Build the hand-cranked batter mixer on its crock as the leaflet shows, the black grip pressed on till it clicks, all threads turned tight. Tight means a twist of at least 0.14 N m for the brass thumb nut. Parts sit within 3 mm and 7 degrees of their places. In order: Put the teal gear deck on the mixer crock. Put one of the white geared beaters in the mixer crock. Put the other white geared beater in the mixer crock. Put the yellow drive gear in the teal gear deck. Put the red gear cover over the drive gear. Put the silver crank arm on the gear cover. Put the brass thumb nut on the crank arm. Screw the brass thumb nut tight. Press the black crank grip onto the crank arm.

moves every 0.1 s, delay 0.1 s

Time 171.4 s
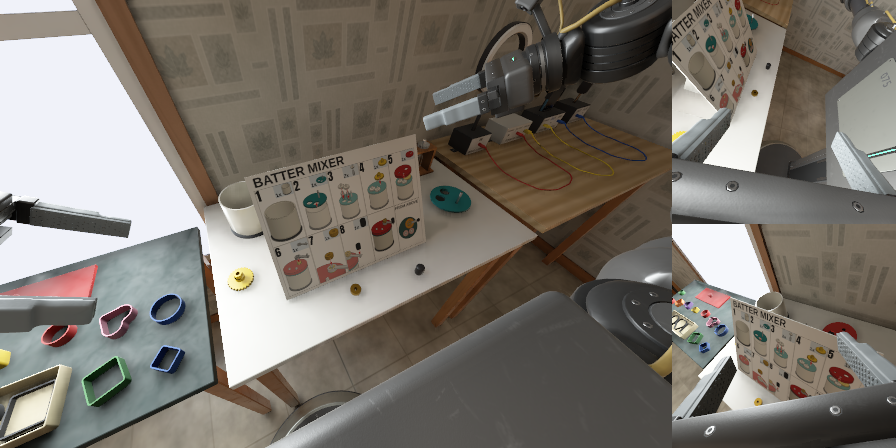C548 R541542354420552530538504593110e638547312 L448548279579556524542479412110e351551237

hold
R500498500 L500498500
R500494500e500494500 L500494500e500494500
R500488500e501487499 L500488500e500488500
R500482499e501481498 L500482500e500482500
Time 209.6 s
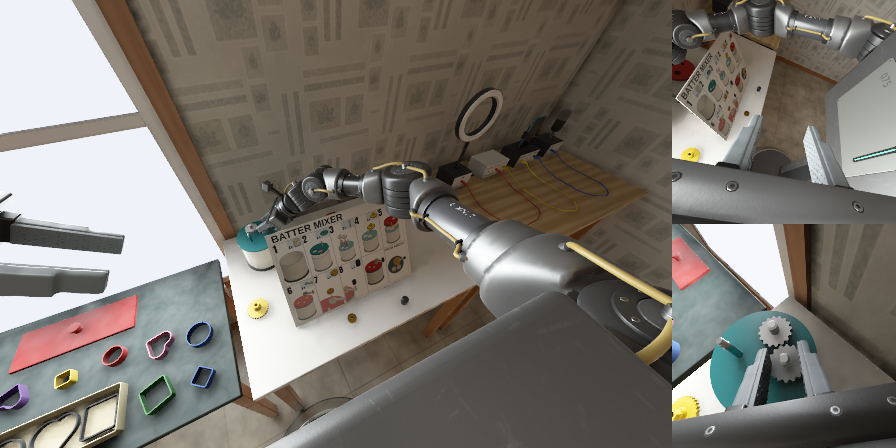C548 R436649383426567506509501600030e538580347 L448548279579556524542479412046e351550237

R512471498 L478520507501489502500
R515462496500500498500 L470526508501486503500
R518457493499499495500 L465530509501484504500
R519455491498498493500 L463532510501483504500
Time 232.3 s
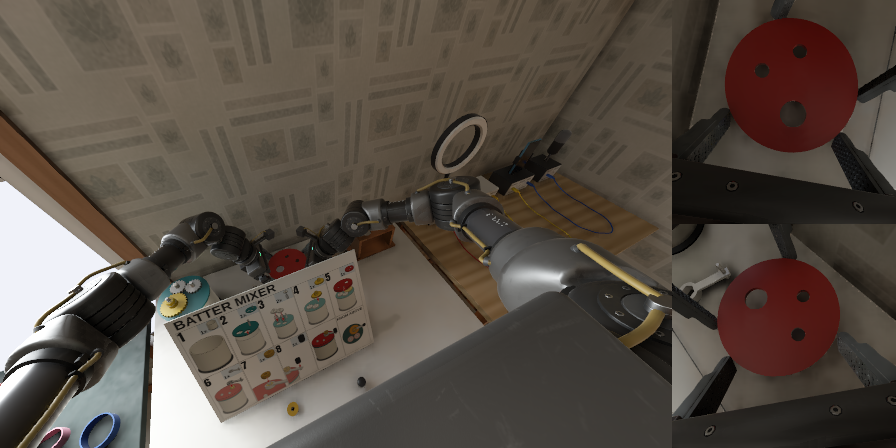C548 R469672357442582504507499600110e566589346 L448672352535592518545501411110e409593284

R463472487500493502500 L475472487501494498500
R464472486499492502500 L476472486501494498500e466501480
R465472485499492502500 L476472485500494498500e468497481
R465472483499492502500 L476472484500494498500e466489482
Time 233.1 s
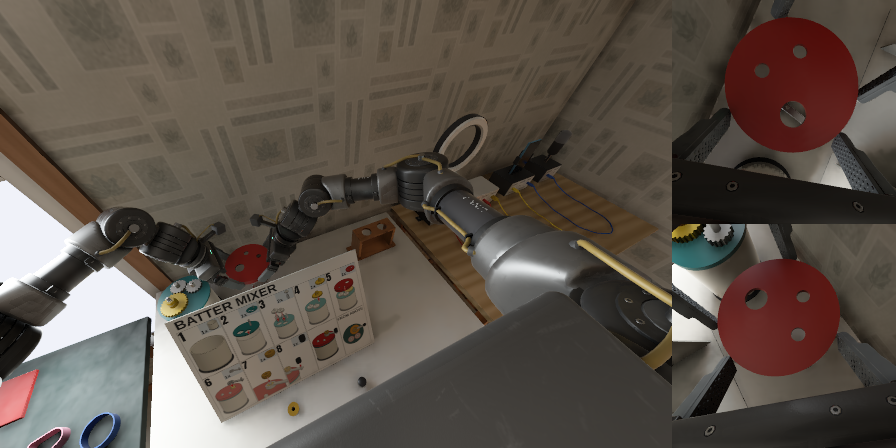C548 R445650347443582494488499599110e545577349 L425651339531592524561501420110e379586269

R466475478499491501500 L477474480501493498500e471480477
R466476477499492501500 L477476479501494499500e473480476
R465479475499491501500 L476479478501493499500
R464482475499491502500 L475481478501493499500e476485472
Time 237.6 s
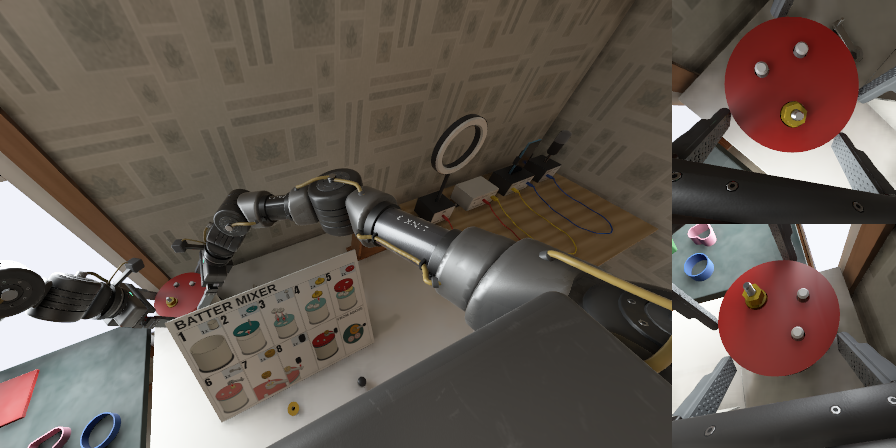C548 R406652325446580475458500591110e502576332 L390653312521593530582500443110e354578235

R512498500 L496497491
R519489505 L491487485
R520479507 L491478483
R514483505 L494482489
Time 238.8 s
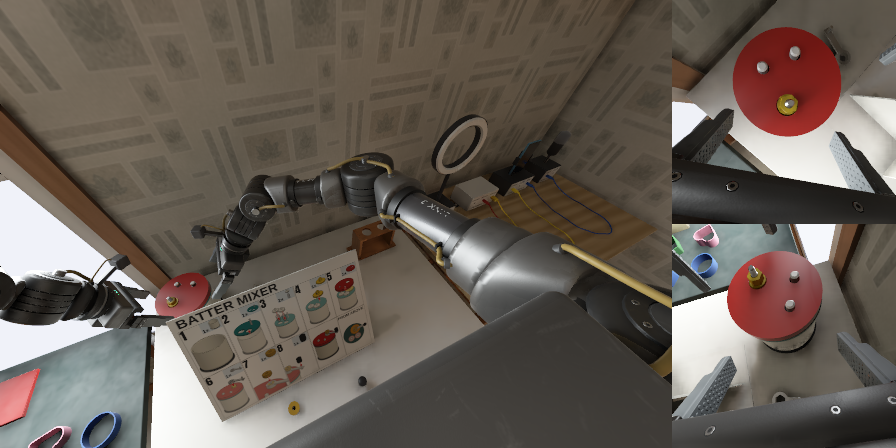C548 R419644331443579477463500593110e517573342 L392644311523592532583499444097e353574232

R537489526500514503500 L535488531500497499460
R538487526500514504500 L538490529499497499500
R539487527500514504500 L541494526498496500500
R539487527500514504500 L543499523496495502500e526491547
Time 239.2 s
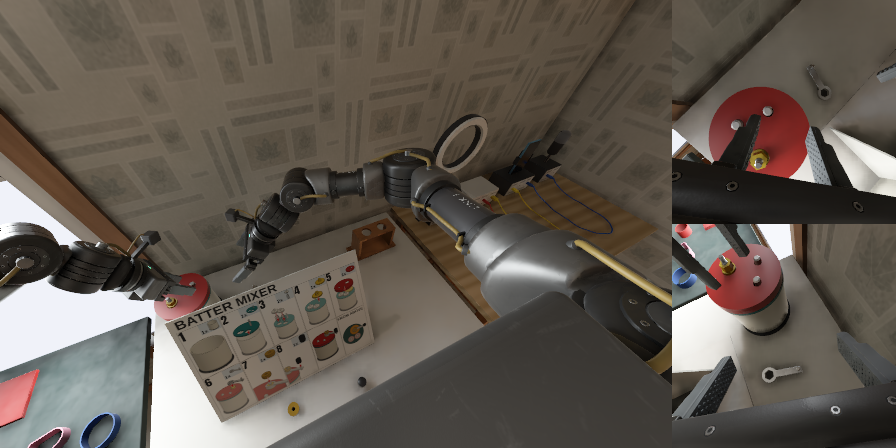C548 R434640342435575489483499598110e538574349 L406640323524592533585497447050e358575246

R540487528500515504500 L545508518493494504500e531481552
R540488528499515504500 L543516512490492505500e537482552
R539489527499514503500 L538527505488492507500e542489548
R536488525500513503500 L533534499487493507500e546493545
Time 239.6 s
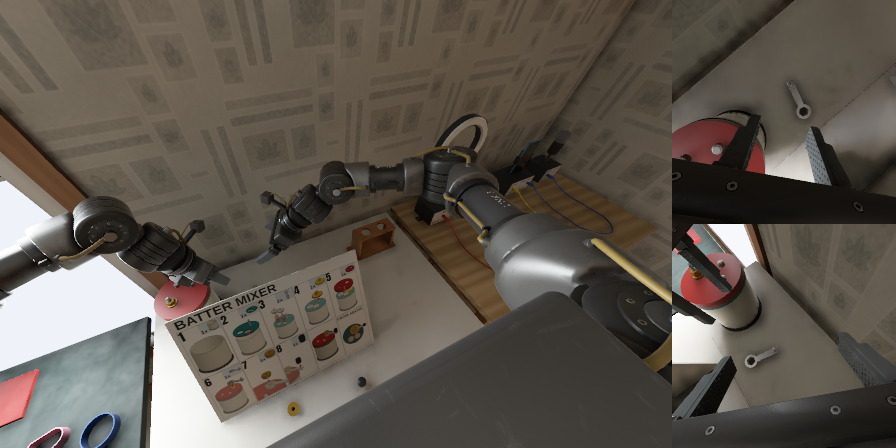C548 R450635353430572503504500600110e558574351 L424644330516596523590496456050e370570267

R530490520500511503500 L525538495487493508500e545499537
R524492516500509502500 L520540493487494508500
R513495510500505501500 L514535492489496507500
R504498503 L510529492492497505500e529510514
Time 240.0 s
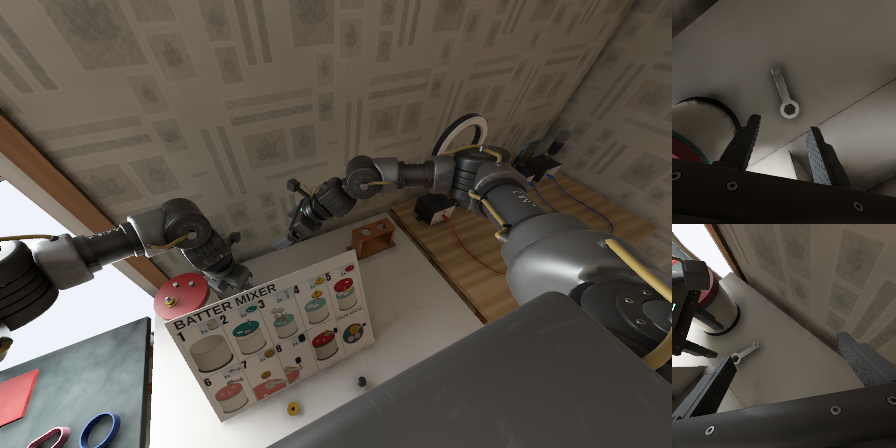C548 R462630362429569514519500598110e572573350 L434660328503600506594499465050e389569283

L504516495496498503500e517504508
L501505498
hold
L500500500
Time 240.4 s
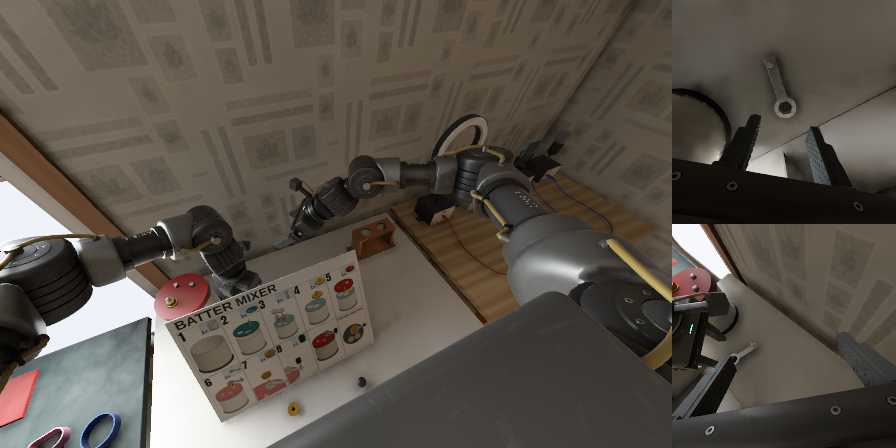C548 R463631362429569514519500598110e574573350 L436666326500600500594500467050e398573287

hold
L500509500
R500500500 L501524500
L501534499
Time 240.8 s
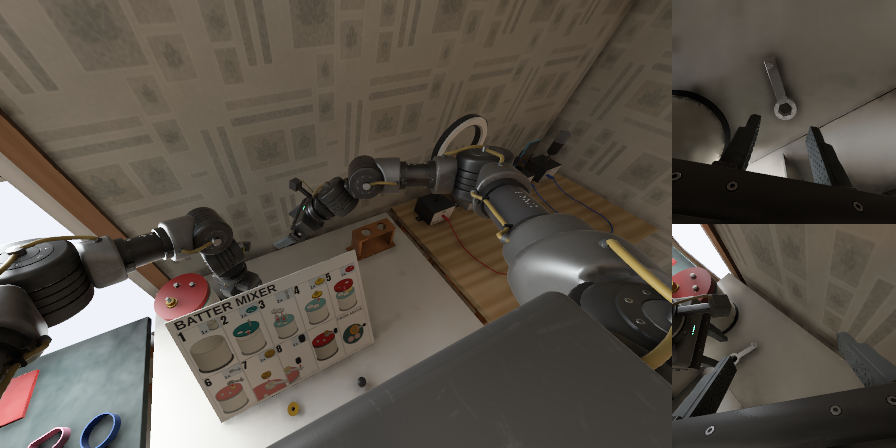C548 R463631362429569514519500598110e574573350 L436669326500600500594500467050e398574287

L501533500500499500500
L500526500
L501520500
L500513500
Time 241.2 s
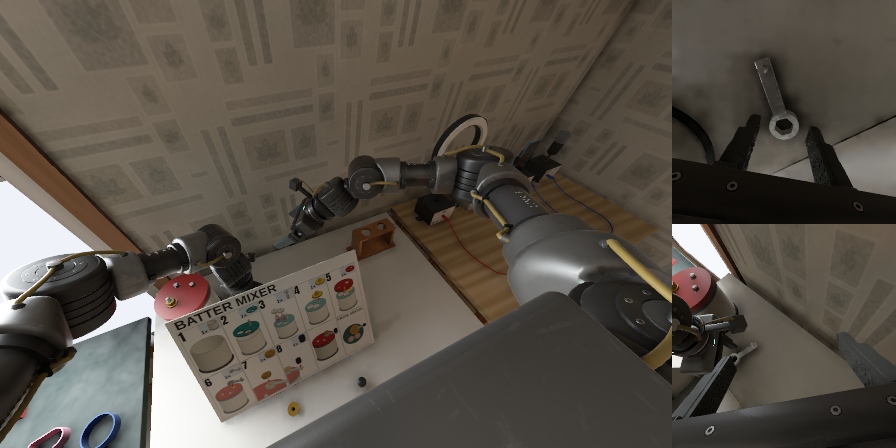C548 R463631362429569514519500598110e574573350 L436681326500600500595500468050e402582286

hold
L499501500
hold
hold
L500500500500500500460
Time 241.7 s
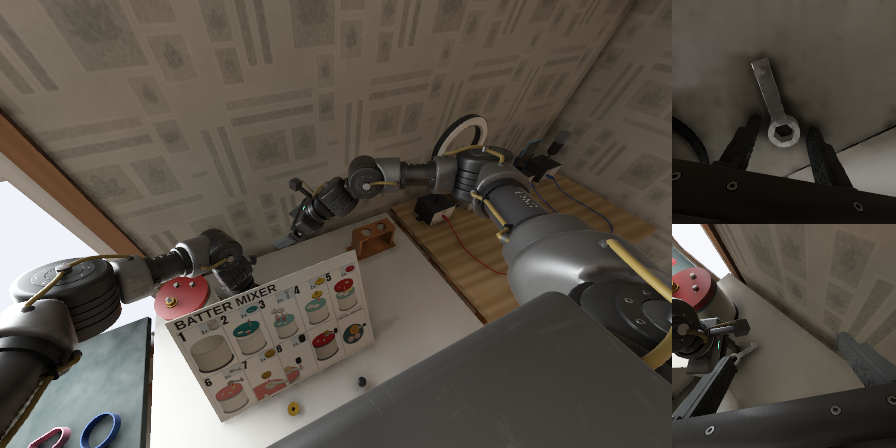C548 R463631362429569514519500598110e574573350 L436684326500600500595500468050e403584286

L500500500500500500460
L500500500500500500460
L500499500500500500468
hold
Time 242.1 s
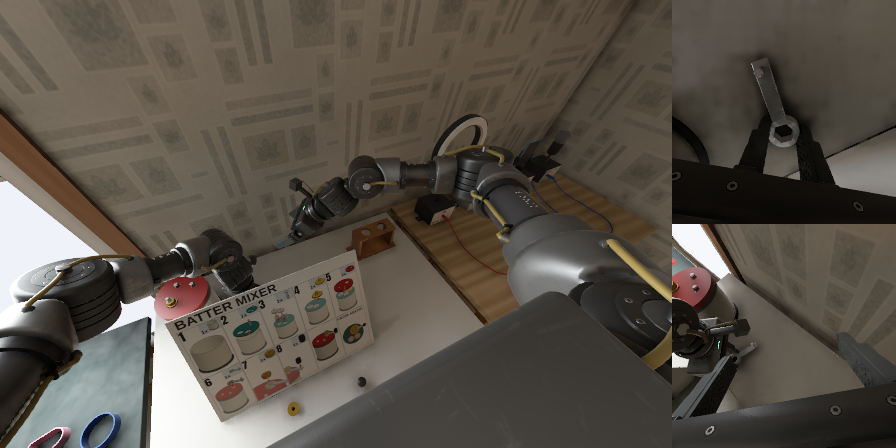C548 R463631362429569514519500598110e574573350 L436684326500600500595500468028e403584286

hold
L500493500
L500480500
L496466501500503500500
L491456501501508499500
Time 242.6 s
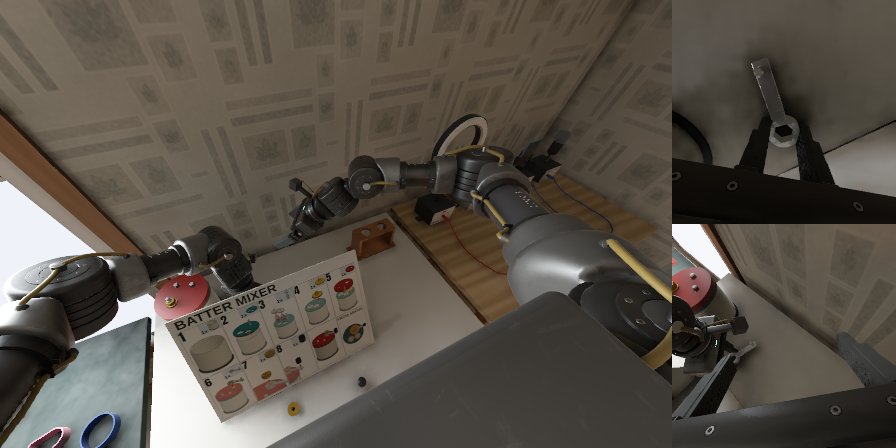C548 R463631362429569514519500598110e574573350 L436680327500600500595500468028e402582286

L486450502501511499500
L482448501501511499500
L479450499501510499500e477454496
L474452496501510499500e475452492
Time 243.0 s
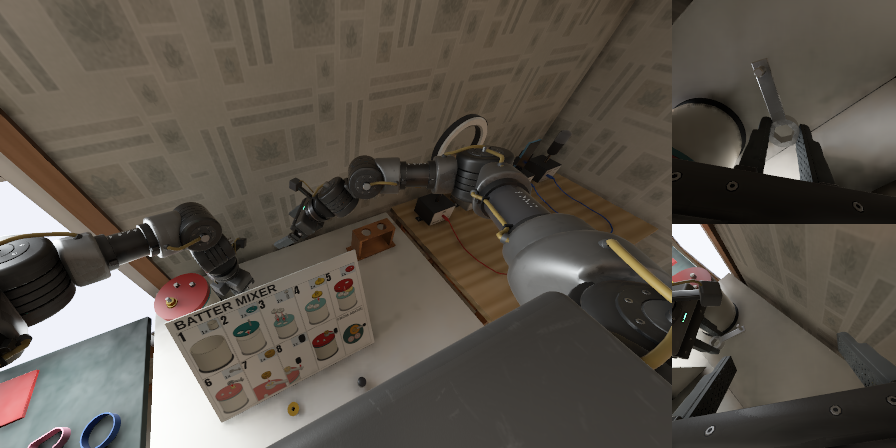C548 R463631362429569514519500598110e574573350 L431661327501600502590500456028e393568285

Re500500500 L469455493501508499500e472459484
L463460490501506499500e469461478
L457469486501504500500e470467475
L453477483501503501500e469477471
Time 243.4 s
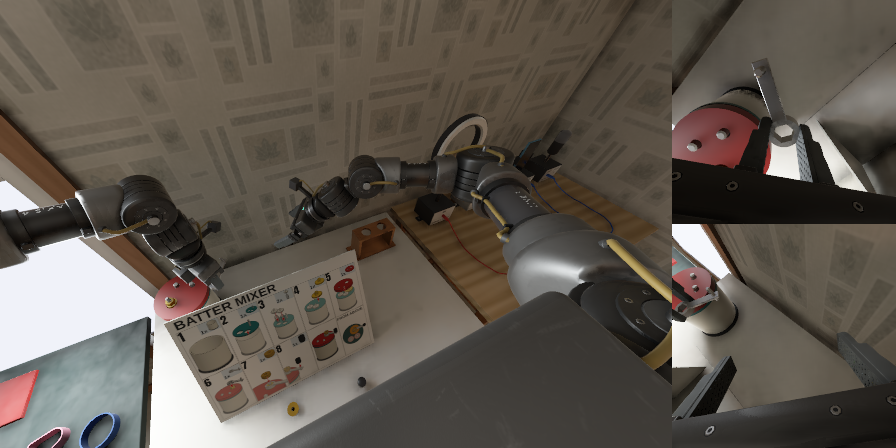C548 R463630362429569514519500598110e574573350 L418642325502600504584500445028e381550279

L452488481500502501500e469487469
L451499480499501501500
L456506482497500501500
L463511484496500501500
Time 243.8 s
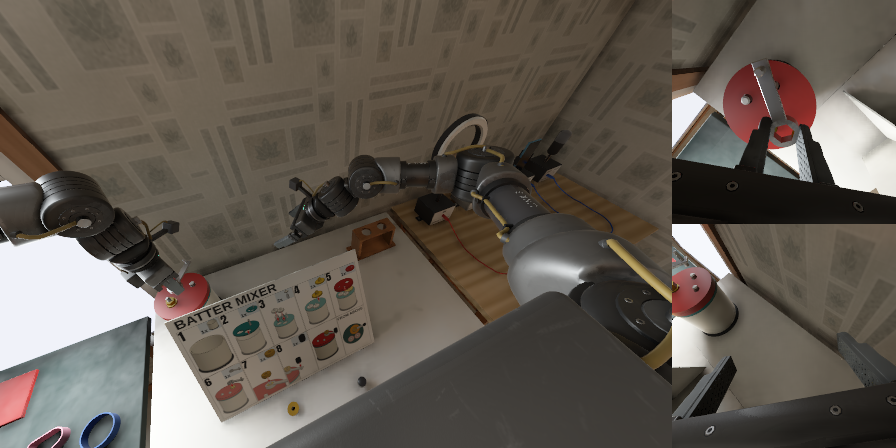C548 R463630362429569514519500598110e574573350 L399636317501600504582501443028e368543266

L476510489497500501500
L489505495
hold
L501499500
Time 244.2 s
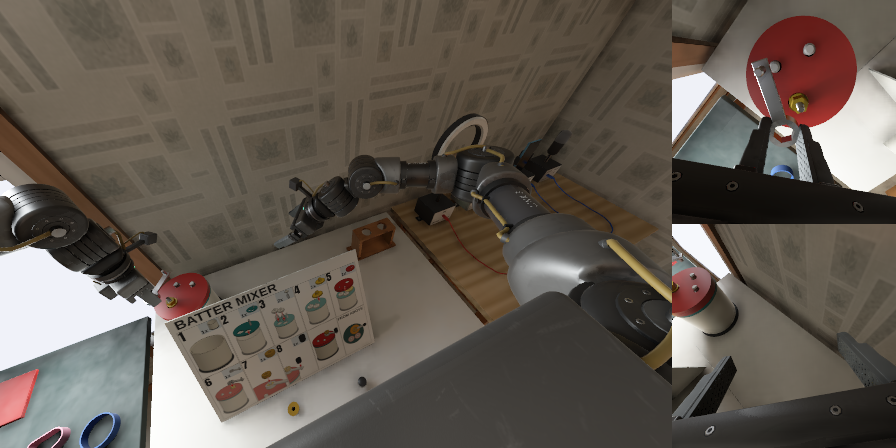C548 R463630362429569514519500598110e574573350 L388640312501600500582500443028e365545262

hold
L502501500
L511505504499499500500
L520510507
